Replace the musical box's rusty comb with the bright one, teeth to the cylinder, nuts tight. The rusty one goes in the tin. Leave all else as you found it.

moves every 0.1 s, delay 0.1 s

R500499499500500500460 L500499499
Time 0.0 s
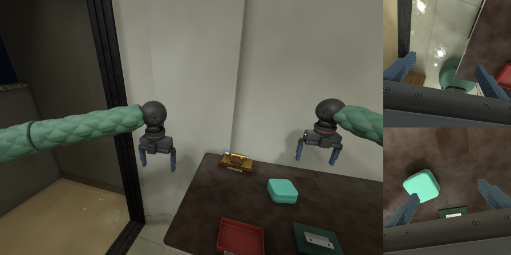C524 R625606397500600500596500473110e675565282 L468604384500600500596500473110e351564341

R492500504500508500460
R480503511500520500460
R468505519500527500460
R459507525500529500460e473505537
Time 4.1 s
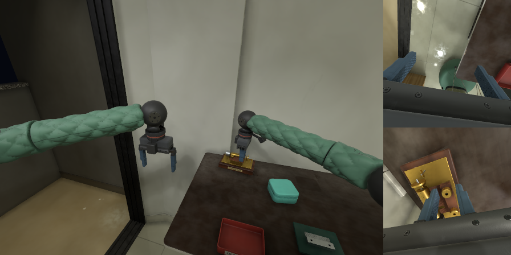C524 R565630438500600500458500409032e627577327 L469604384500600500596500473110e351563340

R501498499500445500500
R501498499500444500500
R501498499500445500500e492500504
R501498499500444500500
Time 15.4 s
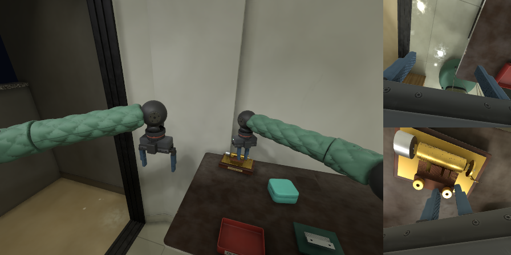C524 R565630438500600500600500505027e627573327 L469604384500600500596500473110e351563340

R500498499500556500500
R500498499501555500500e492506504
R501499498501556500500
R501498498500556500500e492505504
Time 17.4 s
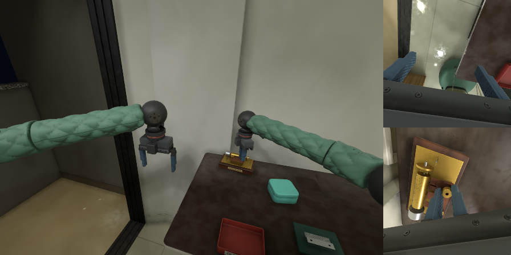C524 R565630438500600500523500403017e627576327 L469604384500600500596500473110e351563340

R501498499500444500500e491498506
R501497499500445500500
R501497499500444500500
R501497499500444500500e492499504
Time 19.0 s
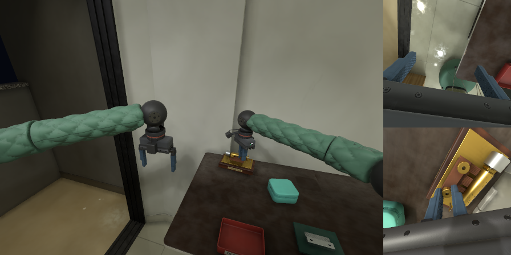C524 R565630438500600500458500591017e627571327 L469604384500600500596500473110e351563340

R501497499500444500500e491500505
R501497499501444500500
R500497499501444500500e492501505
R500497499500444500500
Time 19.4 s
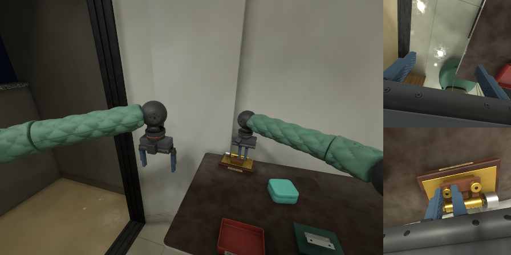C524 R565630438500600500404500529017e627571327 L469604384500600500596500473110e351563340

R500497499500448500500e491501505
R500497499500467500500
hold
hold
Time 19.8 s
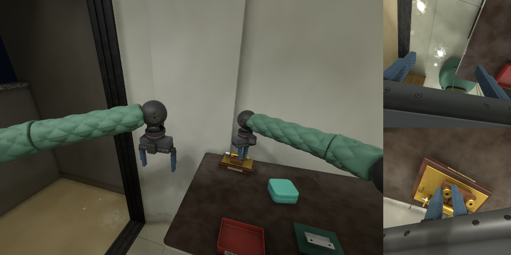C524 R565630438501600500405501470017e627569327 L469604384500600500596500473110e351563340

hold
R501497498500513501510
R501497498500528501500
R501497499500542500500e491504505
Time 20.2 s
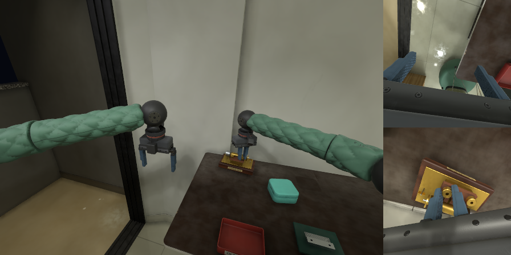C524 R565630438500600500402500482027e627570327 L469604384500600500596500473110e351563340

R500499499500551500500
R500499499500556500500
R501499498500555500500e492506504
R501499498500555500500
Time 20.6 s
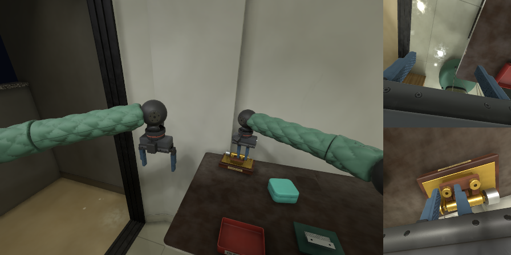C524 R565629438500600500417500555027e627570327 L469604384500600500596500473110e351563340

R501499498500556500500e491502506
R500500498500556500500
R500497499500557500500
R500498499500557500500e491506504
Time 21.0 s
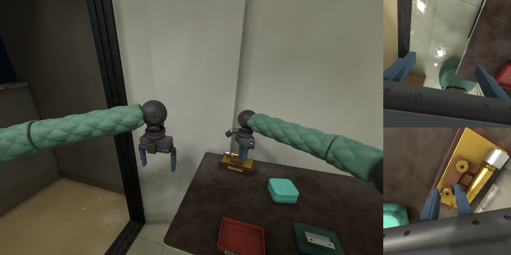C524 R565629438500600500484500599027e628570327 L469604384500600500596500473110e351563340

R501499499500556500500
R501498499500555500500e490505506
R501499498500555500500
R500498499500555500500e490505506
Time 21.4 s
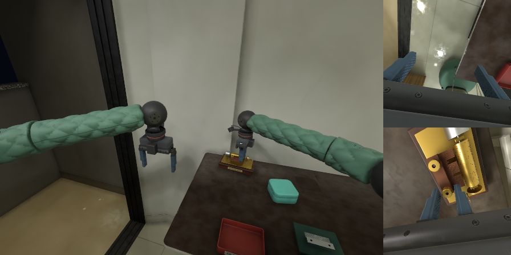C524 R565630438500600500564500577027e627572327 L469604384500600500596500473110e351563340

R500498499500556501500
R500498499500556500500
R501499498500556500500e492506504
R500498499500557500500
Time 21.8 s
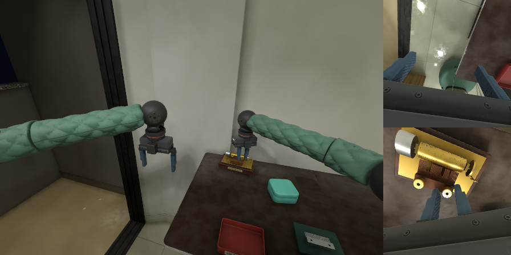C524 R565630438500600500600500505027e627573327 L469604384500600500596500473110e351563340

R501498499500557500500e492506503
R500498498500556500500
R501498498500555500500e492505504
R501499499500555500500
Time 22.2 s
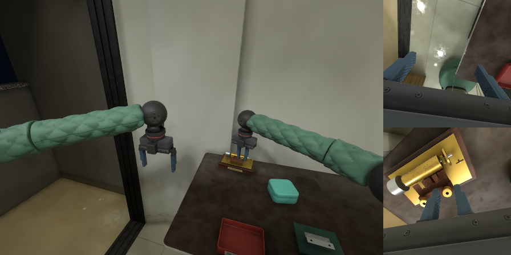C524 R565630438500600500570500429027e627575327 L469604384500600500596500473110e351563340

R501498499500556500500e492507503
R500499498500556500500
R501498499501556500500e492504505
R500499499501556500500
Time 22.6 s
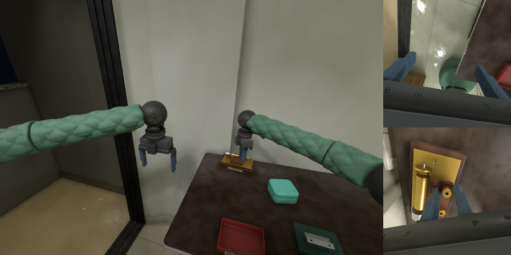C524 R565630438500600500495500400027e627576327 L469604384500600500596500473110e351563340

R501498499500553500500
R500499498500533500500
R501498499500512500500
hold
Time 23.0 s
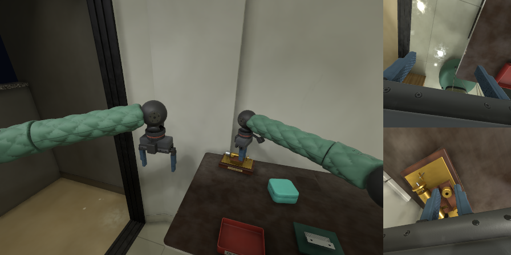C524 R565630438500600500439500421027e627577327 L469604384500600500596500473110e351563340

hold
R500498498500486500473e493500503
R500498499500471500500
R501498499501458500500e494498503
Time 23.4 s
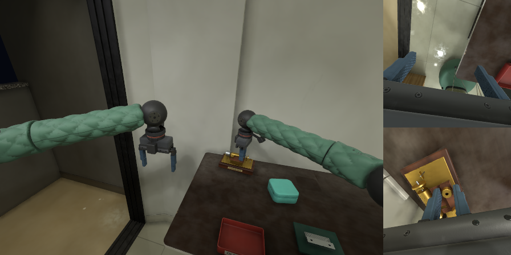C524 R565630438500600500450500413017e627577327 L469604384500600500596500473110e351563340

R500498499501450500500
R501498499500445500500
R500498499500444500500e492500504
R500498499500443500500
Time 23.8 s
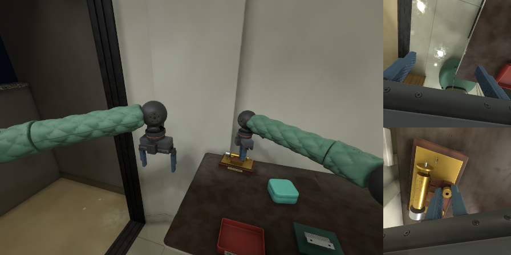C524 R565630438500600500523500403017e627576327 L469604384500600500596500473110e351564340

R500498499500445500500e492500504
R500498499500444500500
R500498499500445500500e492499504
R501498499500445500500
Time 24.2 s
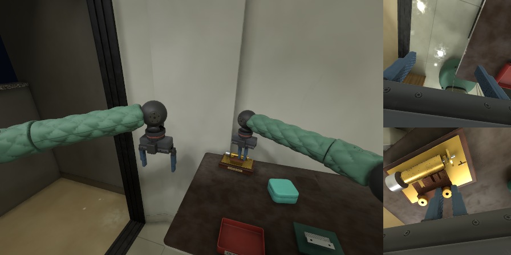C524 R565630438500600500588500452017e627574327 L469604384500600500596500473110e351563340

R501498499500444500500e492501504
R501498499500443500500
R500498499500445500500e491500505
R500498499500445500500
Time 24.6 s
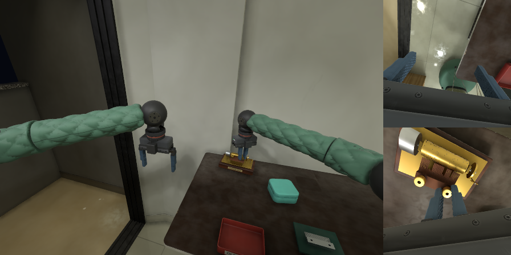C524 R565629438500600500595500533017e627573327 L469604384500600500596500473110e351563340

R501498499500444500500e492500504
R501498499500444500500
R501498499500444500500e492502504
R501499499500444500500
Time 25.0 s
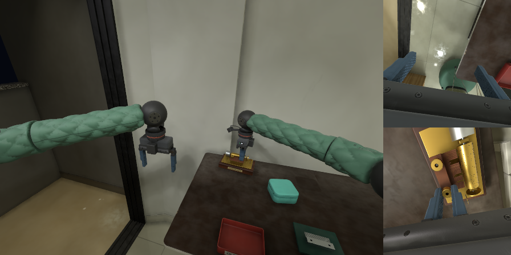C524 R565630438500600500539500592017e627572327 L469604384500600500596500473110e351564340

R501499499500444500500e492500504
R501499499500445500500
R501499499500444500500
R501499499500444500500e492502504
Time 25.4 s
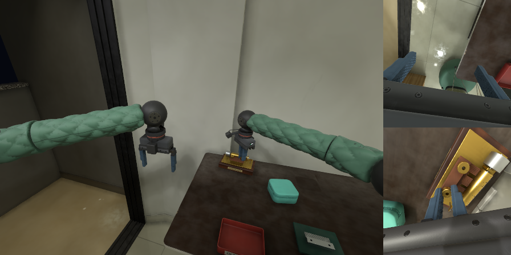C524 R565630438500600500458500591017e627571327 L469604384500600500596500473110e351563341

R501499499500444500500
R501499499500444500500
R501499499500443500500e491503505
R501499499500444500500
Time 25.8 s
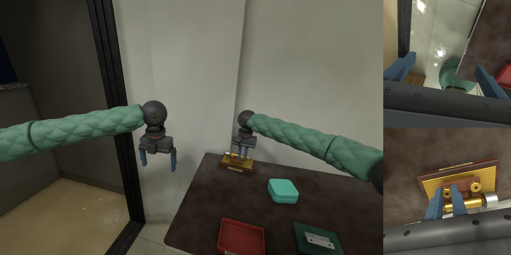C524 R565629438500600500404500529017e627571327 L469604384500600500596500473110e351564341

R501499499500449500500e492501504
R501499499500467500500
R501499499500488500500
hold
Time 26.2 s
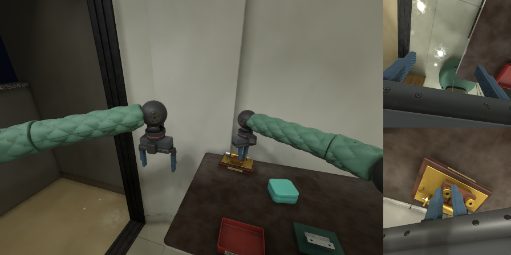C524 R565629438500600500405500470017e627569327 L469604384500600500596500473110e351563341

hold
R500499499500514500511
R500499499500529500500
R501499499500542501500e493504503
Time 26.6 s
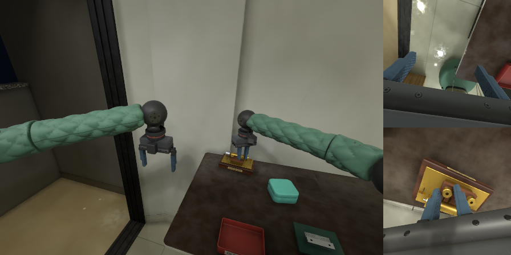C524 R565629438501600500401501483028e627570327 L469604384500600500596500473110e351563341

R501498499500551500500
R501497498500556500500
R499499498500556500500e491506505
R501499499500555500500
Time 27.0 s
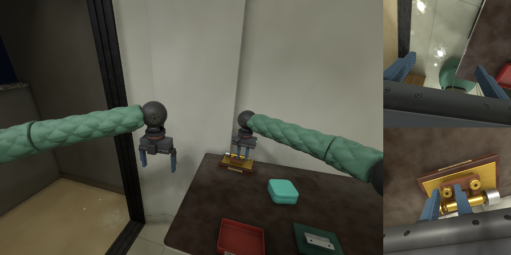C524 R565630438500600500417500556028e627571327 L469605384500600500596500473110e351564340

R500498499500556500500
R500499498500557500500e492505504
R500499498500556500500
R501497499500556500500
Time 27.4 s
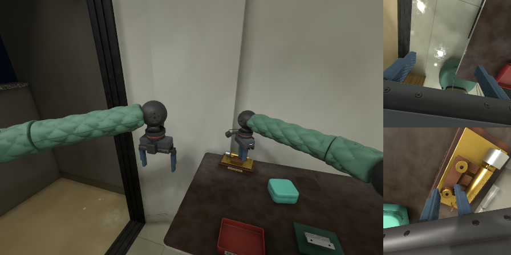C524 R565630438500600500486500599028e627571327 L469604384500600500596500473110e351564340

R501498499500556500500e491505505
R501499499500555500500
R500498499500556500500e491503505
R500499498500557500500
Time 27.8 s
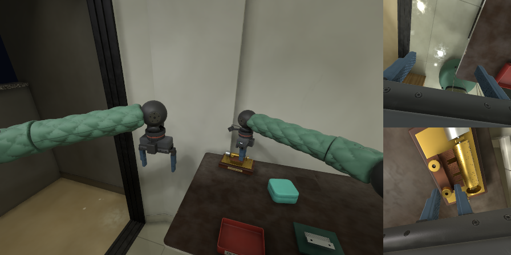C524 R565630438500600500564500577028e627572327 L469604384500600500596500473110e351563340

R501498499500555500500
R501499498500555500500e491507505
R500498499500556500500
R500497499500556500500e492505503
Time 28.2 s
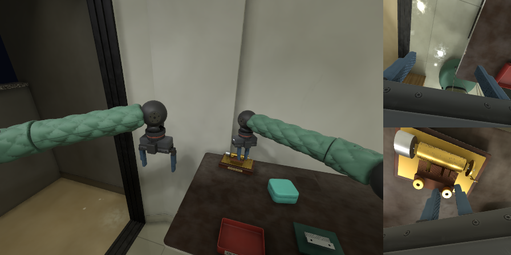C524 R565630438500600500600500505028e627573327 L469604384500600500596500473110e351564340

R500499499500557500500
R501498499500556500500e492507503
R501499498500556500500
R501499498500556500500e492505504
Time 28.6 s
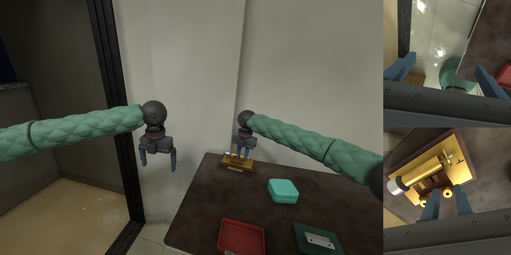C524 R565629438500600500570500429028e627574327 L469604384500600500596500473110e351563340

R500499499500556500500
R501497499501555500500
R500499498501555500500e492505505
R501499499500556500500
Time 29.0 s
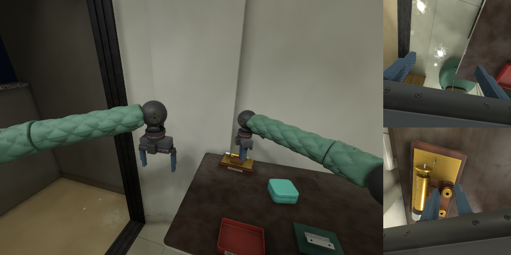C524 R565630438500600500494500400028e627576327 L469604384500600500596500473110e351563340

R501498499500553500500
R500499498500533500500
R500498499500511500500
hold
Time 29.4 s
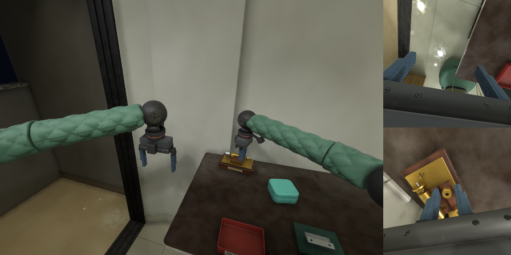C524 R565630438500600500438500421028e627577327 L469604384500600500596500473110e351563340

hold
R501498498501487500473
R501498498501472500500e494498504
R501498499500459500500
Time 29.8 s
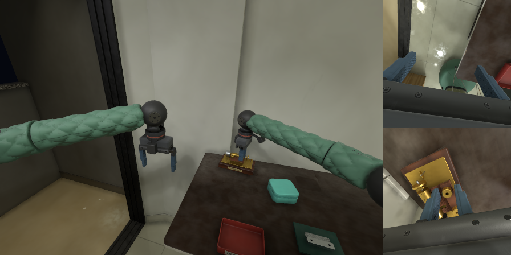C524 R565630438500600500449500414026e627577327 L469604384500600500596500473110e351563340

R500497499500451500500
R500497499500447501500e491499506
R500497499500445500500
R500496499500445500500
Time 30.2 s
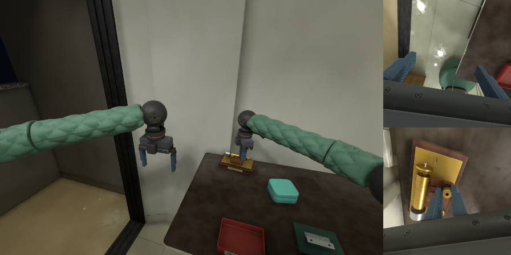C524 R565630438500600500520500402017e627575327 L469604384500600500596500473110e351563340

R500496499500446500500e492499504
R500496499500446500500e492497504
R500496499500445500500e491499505
R500496499500446500500e491499505
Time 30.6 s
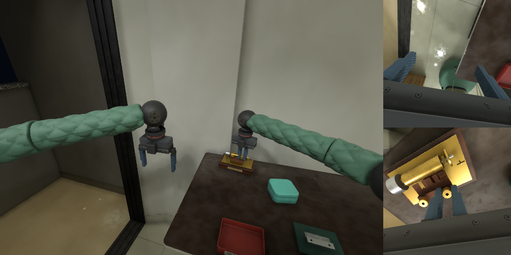C524 R565630438500600500585500447017e627574327 L469604384500600500596500473110e351564340

R500496499500445500500e491499505
R501495499500446500500e491501505
R501495499500445500500e491500505
R501495498500446500500e492501504
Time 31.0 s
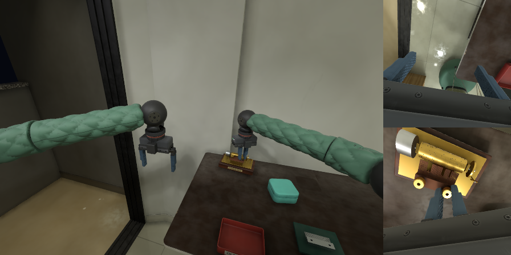C524 R565629438500600500596500527017e627572327 L469604384500600500596500473110e351563340

R501495498500446500500e492501504
R501495499500445500500e490500506
R501494499500445500500e490500506
R501495499500445500500e490501506
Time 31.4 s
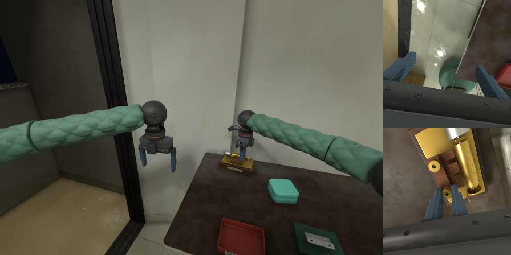C524 R565630438500600500547500588017e627571327 L469604384500600500596500473110e351563340

R500495498500445500500e491500505
R500494498500445500500e491500505
R500494498500449500500e491500505
R501499499500469500500
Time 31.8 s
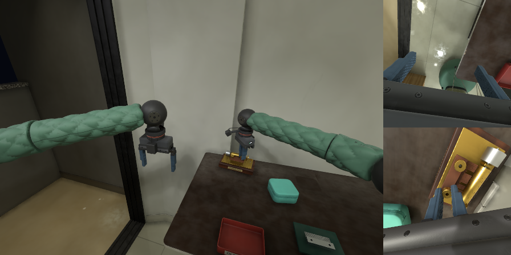C524 R565628438500600500468500595017e627570327 L469604384500600500596500473110e351563340

hold
R501500499
R500498498500500500500
R500497498500501500500
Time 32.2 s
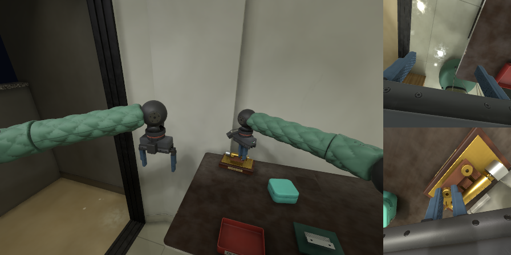C524 R565628438500600500451501587017e627569327 L469604384500600500596500473110e351563340

R500492497500506500500
R500487494501515500500
R499488486501528500500
R497493477500540501500e509504494
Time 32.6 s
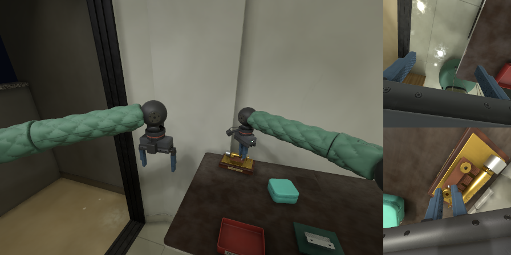C524 R565625437501600500467500594017e628568327 L469604384500600500596500473110e351563340

R496498474499546501500e509505494
R496500474499549501500e508507495
R497507477499549500500e507511494
R498513482500550500500e504515496
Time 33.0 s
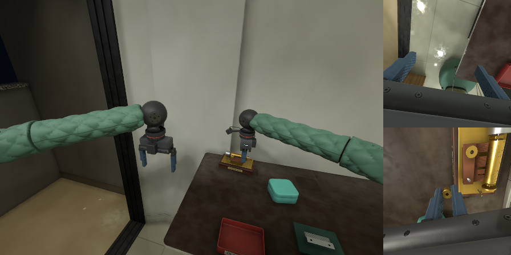C524 R563625426500600500535500594017e635569322 L469604384500600500596500473110e351564341

R498523488500550500500e500518498
R500533493500553500500e495524502
R500533497500554500500e493525502
R500530498500554500500e492524502
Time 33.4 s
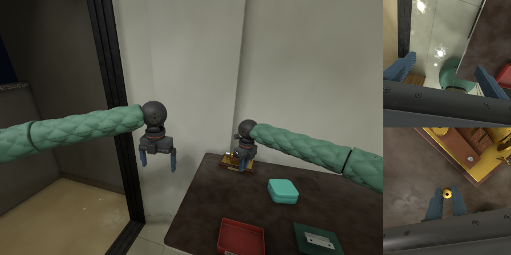C524 R563637422500600500590500543017e638575320 L469604384500600500596500473110e351563341

R501522499500547500500e492517503
R501515498500533501500
R500506499501518500500
R500501499501507500500
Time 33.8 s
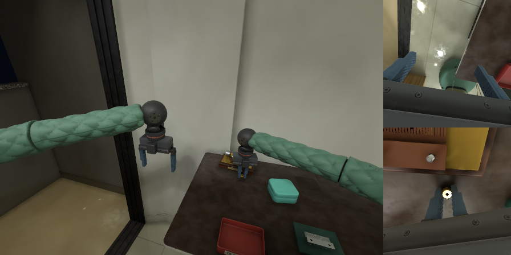C524 R563646422500600500599500485017e637582319 L469604384500600500596500473110e351563340

hold
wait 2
R501499499500500500514
hold
hold
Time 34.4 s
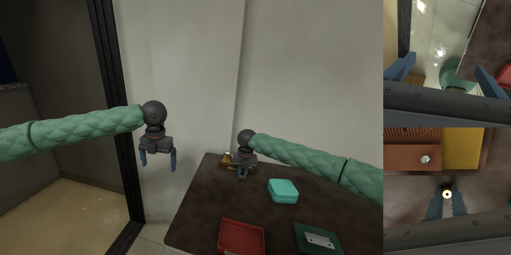C524 R563647422500600500598500482017e637583319 L469604384500600500596500473110e351563341

hold
R500491499500505500500
R500476499500514500500
R500463499500526500500
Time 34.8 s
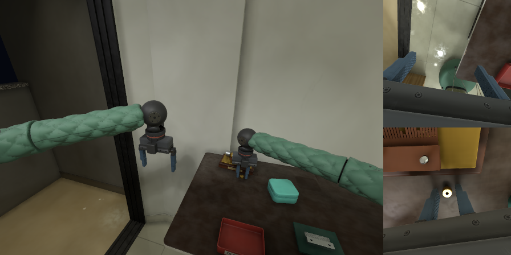C524 R562644422500600500597500476031e637583319 L469604384500600500596500473110e351563340

R500455499500539500500e495484506
R499457504500547500500e491484508
R496468512500549500500e482491513
R491481523500548500500e471497519
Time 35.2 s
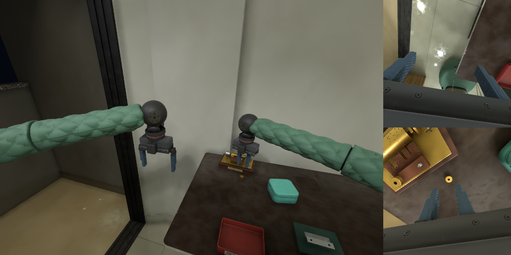C524 R562627424500600500567500426031e637576321 L469604384500600500596500473110e351564341

R485491535500549500500e457499527
R484497539500549500500e452501527
R485498535500549500500e454500523
R491498524501540500500
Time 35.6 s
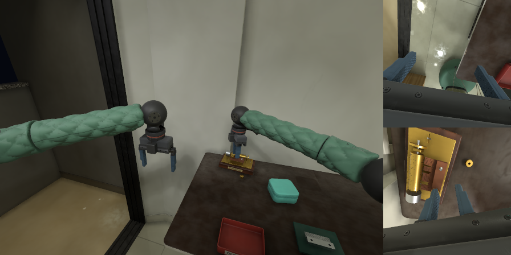C524 R556624438500600499499499400031e624574329 L469604384500600500596500473110e351564340

R496498510501521500500
hold
R501498499501500500500
hold
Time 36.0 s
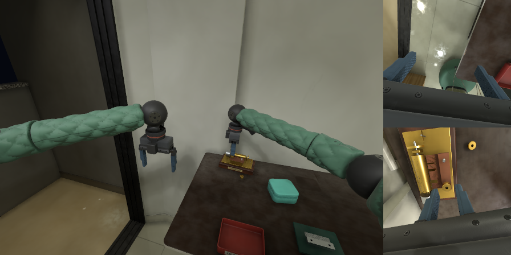C524 R554624443500600500472500404031e617573332 L469604384500600500596500473110e352563341

R500501499500503500500
R500505499500510500500
R500508498500516500500
R501509498500518500500
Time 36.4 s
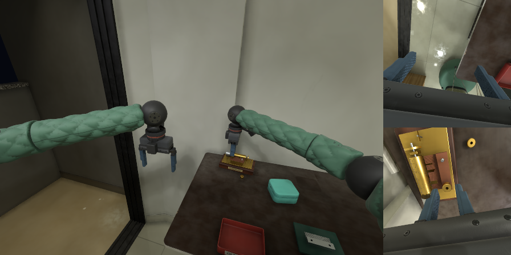C524 R554626443500600500462500407031e616574332 L469604384500600500596500473110e352563340

R501508499500518500500
R501506499501518500500
R500504498501514500500
R501501498500507500500
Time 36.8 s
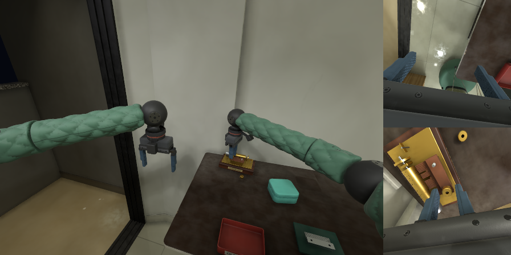C524 R554630443500600500439500421031e616577332 L469604384500600500596500473110e352563340

hold
hold
hold
R500499499500487500470e491500503
R500499499500471500500
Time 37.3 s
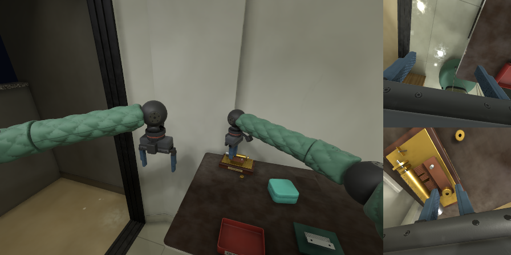C524 R554630443500600500437500423031e616578332 L469604384500600500596500473110e352563340

R500498499500458500500e491499503
R500498499500449500500
R501498499500444500500e491498504
R501498499500445501500
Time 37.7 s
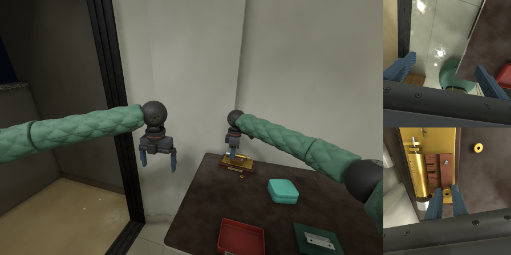C524 R554631443500600500490500401018e616577332 L469604384500600500596500473110e351564340

R501498499500444500500
R501498499500445500500e491498504
R500498499500445500500
R500498499500444500500
